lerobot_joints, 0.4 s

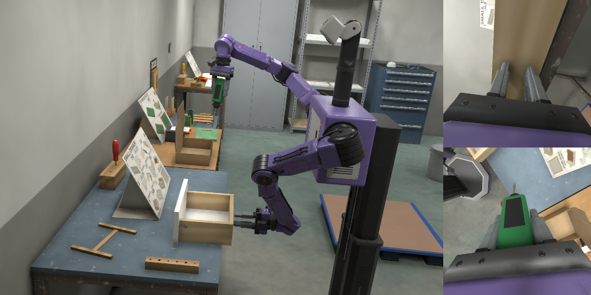R joints 132 61 71 88 63 133 -90, 500 -357 474, 4 7 -100, 93 -37 1, 46. L joints 65 -18 24 88 -67 162 -9, 382 4 44, 100 -1 0, 0 0 -100, 30. Torso joints 826. Base. Camera 436 1530 878, 2 -94 -33, -100 -4 7
{"right_j1.pos": 132.4, "right_j2.pos": 60.9, "right_j3.pos": 70.6, "right_j4.pos": 87.7, "right_j5.pos": 63.3, "right_j6.pos": 132.6, "right_j7.pos": -89.5, "right_grip.pos": 49, "left_j1.pos": 64.9, "left_j2.pos": -18.0, "left_j3.pos": 23.6, "left_j4.pos": 87.8, "left_j5.pos": -67.5, "left_j6.pos": 162.3, "left_j7.pos": -9.2, "left_grip.pos": 32, "t1.pos": 825.8, "forward.pos": 0.0, "left.pos": 0.0, "turn_left.pos": 0.0}

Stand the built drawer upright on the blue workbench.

{"right_j1.pos": 132.4, "right_j2.pos": 60.8, "right_j3.pos": 70.6, "right_j4.pos": 87.5, "right_j5.pos": 63.3, "right_j6.pos": 132.8, "right_j7.pos": -89.7, "right_grip.pos": 38, "left_j1.pos": 62.3, "left_j2.pos": -7.9, "left_j3.pos": 32.7, "left_j4.pos": 85.6, "left_j5.pos": -69.8, "left_j6.pos": 147.9, "left_j7.pos": -6.5, "left_grip.pos": 32, "t1.pos": 825.6, "forward.pos": 0.0, "left.pos": 0.0, "turn_left.pos": 0.0}
